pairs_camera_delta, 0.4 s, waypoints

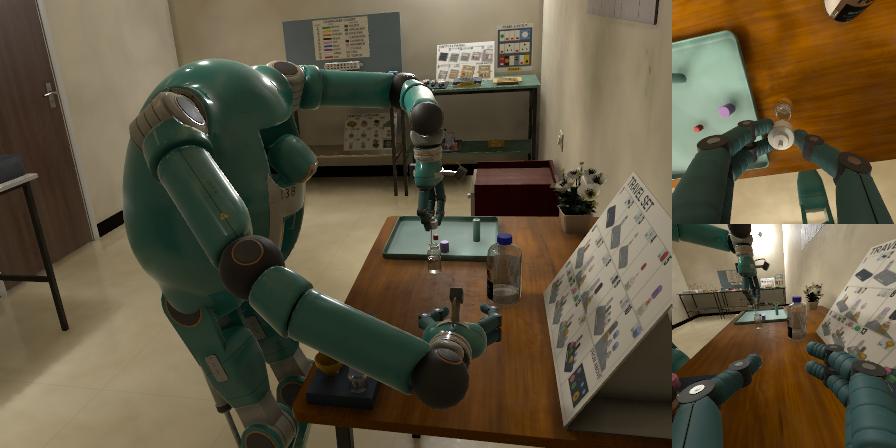R 206 146 944, 33 -20 92, 94 4 -33, 48, tips 0 -33 145, 12 32 147, -12 32 146. L 215 -6 1328, 9 93 36, -47 36 -81, 18, tips 0 17 145, 12 -19 146, -12 -17 146. Base. Camera 587, -8 -94 -34

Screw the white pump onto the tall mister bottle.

R: position x=+0 y=+0 z=+1 grip=+1 thumb thumb_x=+0 thumb_y=+0 thumb_z=+0 index index_x=+0 index_y=+1 index_z=+0 middle middle_x=+0 middle_y=+1 middle_z=+0 | L: position x=+1 y=+23 z=+8 rotation rx=-0.1 ry=+0.0 rz=-0.1 grip=-15 thumb thumb_x=+0 thumb_y=-22 thumb_z=-11 index index_x=+0 index_y=+19 index_z=-7 middle middle_x=+0 middle_y=+17 middle_z=-6 | base forward=+0 left=+0 turn_left=+0.0
